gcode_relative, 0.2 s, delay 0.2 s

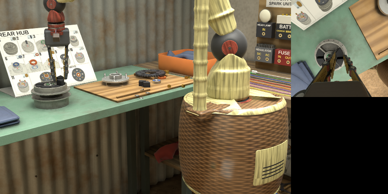R 497 456 960, 9 -4 -100, -38 -92 0, 29. Base. Camera -975 1071 1306, 79 -55 -27, -57 -82 -1

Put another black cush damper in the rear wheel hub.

G91 G1 X-0.7 Y0.4 Z-0.1 A-0.1 B0.5 C0.0 S26.9
